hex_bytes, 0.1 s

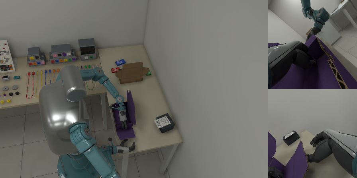R 65 1547 730, 47 38 80, 86 0 -51, 44, tips 15 17 124, 21 76 125, 4 76 125. L 15 1569 874, 17 91 -39, -23 42 88, 6, tips 15 -40 122, 21 -62 125, 4 -62 126. Base. Camera 2387, 5 78 63, 100 -6 0

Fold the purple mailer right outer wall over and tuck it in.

8008008008008008008B08008008008008008008008008008017DA7EA7EA80D813ADD8048298008007D98008007DE800800800800
